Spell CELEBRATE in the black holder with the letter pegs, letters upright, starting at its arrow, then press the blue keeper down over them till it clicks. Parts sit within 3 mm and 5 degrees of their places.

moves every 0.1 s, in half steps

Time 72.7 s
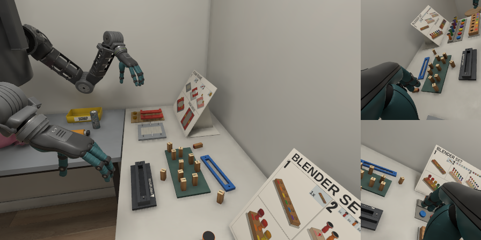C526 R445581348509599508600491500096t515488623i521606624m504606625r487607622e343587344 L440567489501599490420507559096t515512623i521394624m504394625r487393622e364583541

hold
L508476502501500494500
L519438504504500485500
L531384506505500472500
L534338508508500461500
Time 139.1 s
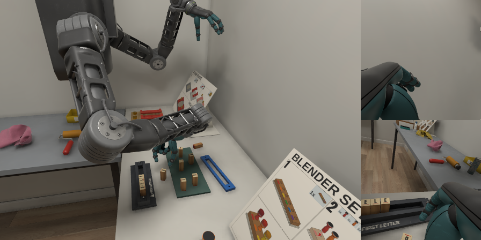C526 R486620408485595473407496537026t515518624i515575625m506543574r490540566e460560351 L533516508534594497426529561096t515512623i521394624m504394625r487393622e467552561

R509502506502486506500
hold
hold
hold
R497508492t500505500i500495500e502488492
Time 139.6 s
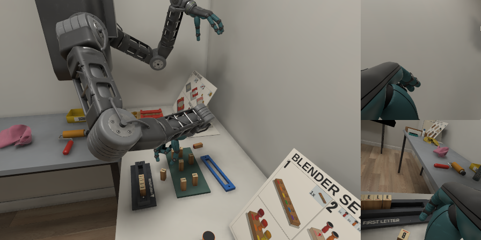C526 R487620409484595473405493531026t515518624i515575625m506543574r490540566e463560353 L533516508534594497426529561096t515512623i521394624m504394625r487393622e467552561

R494518485500502500500e503478483
R493526478500504500500t500505500i500495500e499482484
R492528481t500504500i500495500
R494528487500502500500t500504500i500495500
R496526491t500504500i500494500
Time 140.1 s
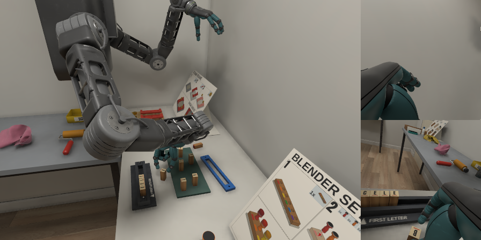C526 R485627405484595473406493533016t515525624i515568626m506543574r490540566e462557351 L533516508534594497426529561096t515512623i521394624m504394625r487393622e467552561

R498520497t500504500i500494500
R500512500t499505500i500494500
R501506502t499505500i500494500
Rt500505500i501494500
Rt500501499i500498499
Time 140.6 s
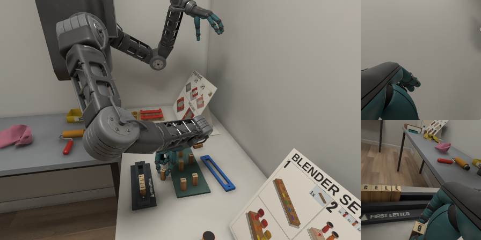C526 R485630404483595473406493533007t515530625i515561626m506543574r490540566e462558351 L533516508534594497426529561096t515512623i521394624m504394625r487393622e467552561

Rt501506498i501494498m500500499
Rt501511497i502489496m500500497r500500497
Rt501514496i502487495
R499498498m500500497r500500497
R499482498m500500497r500500497
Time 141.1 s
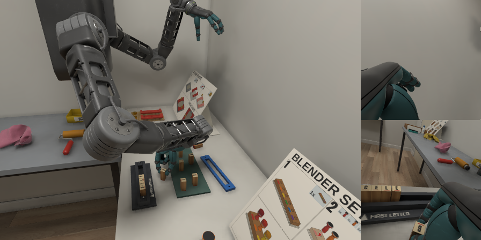C526 R485630404484595473406493533005t515531624i516559625m506544571r490540563e462558351 L533516508534594497426529561096t515512623i521394624m504394625r487393622e467552561

R500464500499504498500i502488496m500500497
R503452501496524491500m500500497r500500497
R500450500492546484500
R496456498488562482500t502513496m500500497r500501497
R496466498486568483500
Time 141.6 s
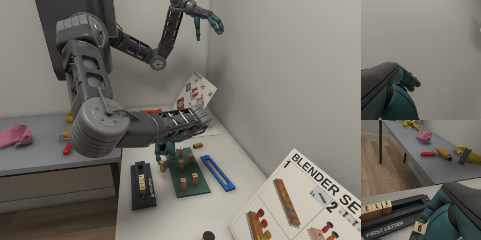C526 R485619404485595472419504558005t515531624i516559625m506544567r490540559e458549343 L533516508534594497426529561096t515512623i521394624m504394625r487393622e467552561

R494474499484570484500m500500497r500501498
R494476499484572487500
R491480497486574490500m500501498r500501499
R489484495488574493500
R488490493492574498500
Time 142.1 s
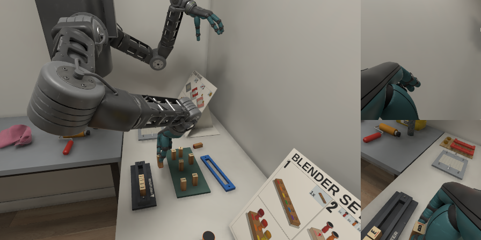C526 R483613404477593471472522593006t515531624i516559625m506545564r490542556e452528333 L533516508534594497426529561096t515512623i521394624m504394625r487393622e467552561

R488492493494574499500m500500499r500501499
R488492489500574500500
R485494488504574499500
R482496488508576497500
R478500489511574495500
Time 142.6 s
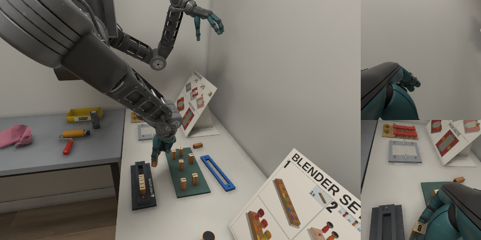C526 R478611402464593492536521591006t515531624i516559625m506545563r490543555e453498332 L533516508534594497426529561096t515512623i521394624m504394625r487393622e467553561

R478500486514572493500
R478500486514570488500
R475504485512564485500
R470506489512558482500e443504488
R468512493512556482500e466514489
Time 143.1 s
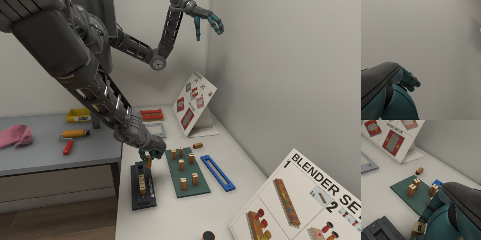C526 R474611400476595520580507559006t515531624i516559625m506545563r490543555e443489332 L533516508534594497426529561096t515512623i521394624m504394625r487393622e467552561

R463522491511558480500
R464532490508550483500
R474538494503528491500
R489532495499510496500
R499518498
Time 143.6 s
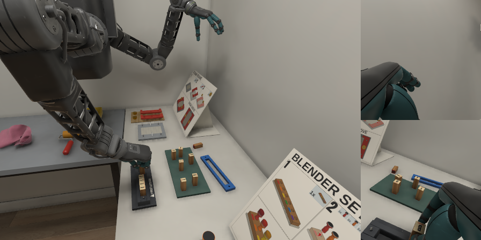C526 R467618398500595532597492524006t515531624i516559625m506545563r490543555e443499330 L533516508534594497426529561096t515512623i521394624m504394625r487393622e467552561

hold
hold
hold
R500500500
R498504497500502500500
R497506495500504500500
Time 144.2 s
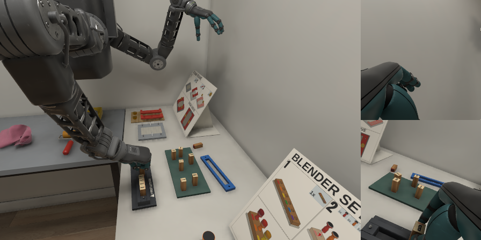C526 R467619398500595531597492523006t515531624i516559625m506545563r490543555e443500329 L533516508534594497426529561096t515512623i521394624m504394625r487393622e467552561

R495506493500506500500
R495508493500506500500
R497508492499504498500
R499510496499504498500
R499510496
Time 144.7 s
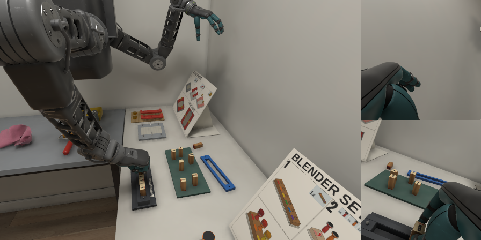C526 R466622396502595531598492519006t515531624i516559625m506545563r490543555e444502329 L533516508534594497426529561096t515512623i521394624m504394625r487393622e467552561

R499510498
R499510498
R500512500
R502512499
R501512497
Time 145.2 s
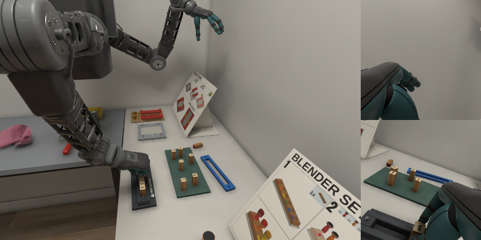C526 R466625396502595531598492519006t515531624i516559625m506545563r490543555e444505329 L533516508534594497426529561096t515512623i521394624m504394625r487393622e467552561

R501510497
R500510500
R500510500
R500508500
hold
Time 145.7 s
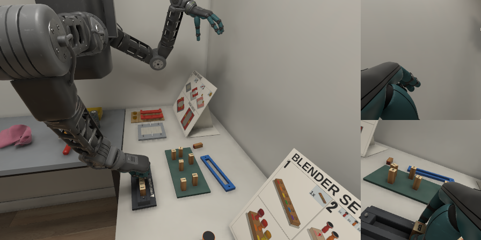C526 R466627396502595531598492519006t516532624i516559625m506545563r490543555e445508329 L533516508534594497426529561096t515512623i521394624m504394625r487393622e467552561

hold
Rt500507498i501493498
Rt500501500i500499500
Rt500498500i500502500
Rt500496500i500504500
R500500500t500491500i500510500m500500502r500499502
Rt500487500i500515500m500499505r500499505
Rt500491500i500511500m500497506r500499505
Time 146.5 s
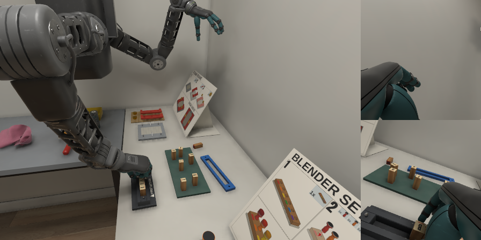C526 R466627396502595531598492519023t515520624i516573626m506544566r490542559e445508329 L533516508534594497426529561096t515512623i521394624m504394625r487393622e467552561

Rt500496500m500499507r500499505
Rm500500506r500499505
Rr500499505
Rm500500503
Re488498496
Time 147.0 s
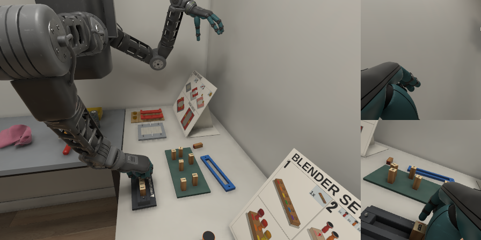C526 R466627396502595531598492519026t515518624i516576626m506543573r490540565e445508329 L533516508534594497426529561096t515512623i521394624m504394625r487393622e467552561

Rm500500501
R500500500
R497500499e489500498
R500486500e482486498
R503468501500498500500e478470500
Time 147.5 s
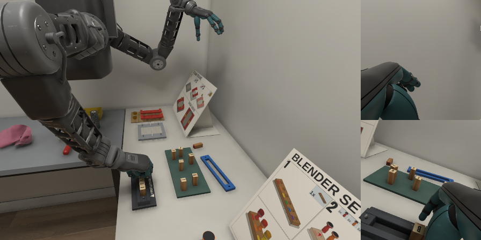C526 R466626396502595531598492519026t515518624i516576626m506543574r490540566e441507328 L533516508534594497426529561096t515512623i521394624m504394625r487393622e467553561

R517458500499482506500
R538456503498462511500
R547466505496450515500
R542480505493450514500
R538492506493454514500e491514494
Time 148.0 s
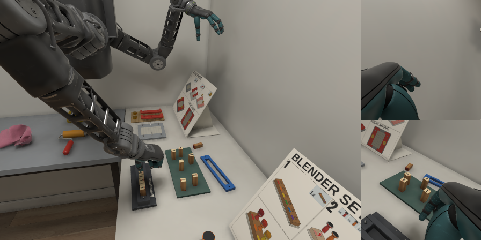C526 R474617397482595524586503552026t515518624i516576626m506543574r490540566e437496329 L533516508534594497426529561096t515512623i521394624m504394625r487393622e467552561

R539498507492448513500e493536493
R540500509490438514500e515550494
R538500510487430513500e539552497
R537500511488428511500
R531502510488428508500
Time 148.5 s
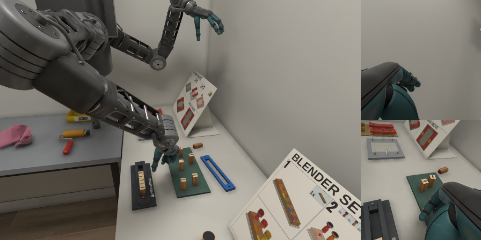C526 R483617398465594498542517589026t515518624i516576626m506543574r490540566e443508329 L533516508534594497426529561096t515512623i521394624m504394625r487393622e467552561

R527502508489426505500
R526502509491426504500
R523502509494426502500
R523502509496426501500
R522500507498426501500
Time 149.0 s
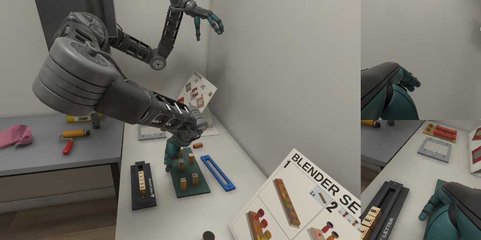C526 R490618399475592471477523595026t515518624i516576626m506543574r490540566e458521334 L533516508534594497426529561096t515512623i521394624m504394625r487393622e467552561

R521500505502426503500
R522500504505426504500
R524502503506426505500
R526502502507426507500e551526536
R528500503508428512500
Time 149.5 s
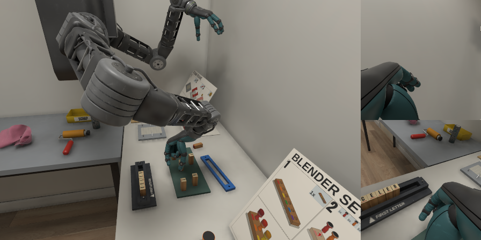C526 R496618399491593465426517565026t515518624i516576626m506543574r490540566e471530342 L533516508534594497426529561096t515512623i521394624m504394625r487393622e467552561

R530500501507428514500
R533502502507430517500
R538502503505430518500
R547502505504434519500
R554502504501438519500
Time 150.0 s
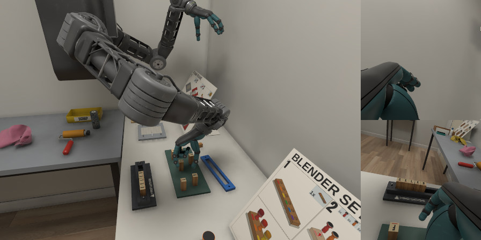C526 R508618400498595468400499504026t515518624i516576626m506543574r490540566e484537354 L533516508534594497426529561096t515512623i521394624m504394625r487393622e467552561

R548502503499452513500
R538502503498468508500e530502537
R522502500498484504500
R507500500498494501500
R500500500
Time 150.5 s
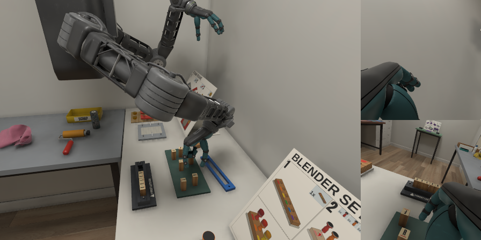C526 R515618401499594467402493483026t515518624i516576626m506543574r490540566e490538362 L533516508534594497426529561096t515512623i521394624m504394625r487393622e467552561

hold
R500502500t500502500i500497500
R500508493t500505500i500495500
R499516484i499495500
R500522478500502500500t499504500i499495500
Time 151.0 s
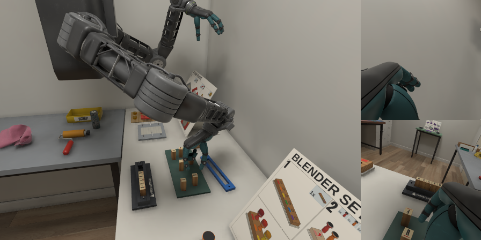C526 R515620398499594466402493483020t515522624i515571626m506543574r490540566e490539362 L533516508534594497426529561096t515512623i521394624m504394625r487393622e467552561

R501526477t500504500i500494500
R500528483500502500500i500494500
R499526488500502500500t500504500i500494500
R499520496t500504500i500494500
R502514499t500504500i501493500
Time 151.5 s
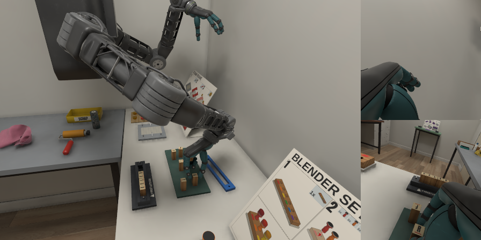C526 R515627395499594466401493485010t515528624i515562626m506543574r490540566e489541362 L533516508534594497426529561096t515512623i521394624m504394625r487393622e467552561

R501508502t500504500i501493500
R500504500t500504500i501493500
Rt500503499i501495498
Rt500508498i501491496m500500498r500500498
Rt501513496i502487494m500500497r500500497
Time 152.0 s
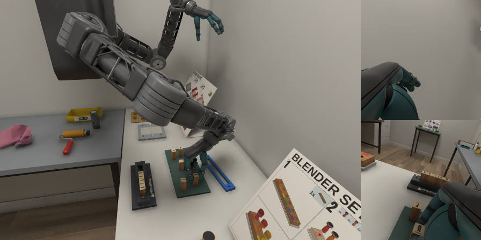C526 R515628395499594467401493485006t515529624i516557625m506543573r490540565e489541363 L533516508534594497426529561096t515512623i521394624m504394625r487393622e467552561

Rm500500497
Rt502514496i502488496m500500497r500500497
R500488500m500500497r500500497
R500470500m500500497
R491442501m500500497r500500497
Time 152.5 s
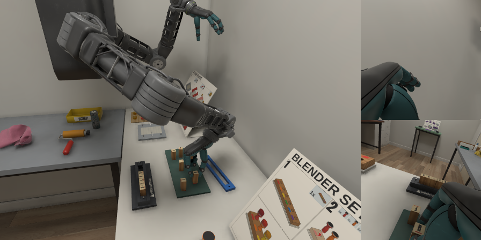C526 R515623395499594467401493485005t516530624i516557625m507544569r490540560e489540361 L533516508534594497426529561096t515512623i521394624m504394625r487393622e467552561

R476420504
R444428509500496500500m500500497r500501497
R410456513e471480461
R388484516498494501500m500500497e473486468
R383496519499494503500r500501499
